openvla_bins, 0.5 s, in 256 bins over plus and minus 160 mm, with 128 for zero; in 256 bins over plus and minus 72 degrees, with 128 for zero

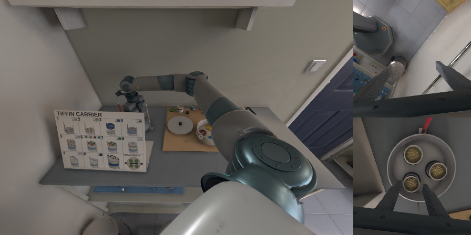R -243 26 769, 0 75 66, 39 -61 69, 58. L -497 443 -102, 0 75 66, -71 46 -53, 128. Base. Head -45 41. Camera 1459, 0 -75 -66

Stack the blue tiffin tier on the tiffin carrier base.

174 49 140 128 128 128 110 128 128 128 128 128 128 255 128 128 128 128 128
